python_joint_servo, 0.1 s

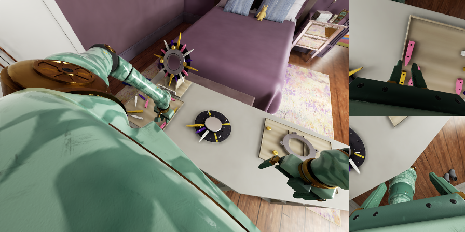R joints 78 40 -97 114 -136 95 -133, 382 -154 257, 0 0 -100, 0 -100 0, 110. L joints 56 63 -108 92 76 -49 72, 311 399 54, -1 1 -100, -25 97 1, 24. Torso joints 448. Base. Head 48 57. Camera 81 52 737, 36 40 -84, 74 -67 0
right.servo_j([1.366, 0.700, -1.695, 1.986, -2.372, 1.666, -2.320])
right.gripper.move(0.110)
left.servo_j([0.973, 1.100, -1.885, 1.613, 1.325, -0.862, 1.258])
left.gripper.move(0.024)
torso.move(0.448)
base.move(0.000, 0.000, 0.000)
head.move(0.835, 0.996)

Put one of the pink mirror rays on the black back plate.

left.servo_j([0.946, 1.080, -1.887, 1.585, 1.302, -0.832, 1.260])
